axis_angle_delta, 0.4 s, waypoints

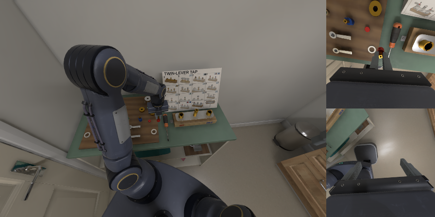R 331 -350 1287, 0 0 -100, 0 -100 0, 110. L 391 231 993, -1 0 -100, 59 -81 -1, 10. Base. Head 25 52. Camera 40 32 1584, 56 27 -78, 43 -90 0

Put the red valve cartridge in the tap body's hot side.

right position: 0.0 0.0 0.0; rotation: 0.69 -0.73 -0.06 0.1
left position: 9.0 -9.0 1.5; rotation: -0.05 -0.10 -0.99 3.6; gripper: 0.0
base: 0.0 0.0 0.0
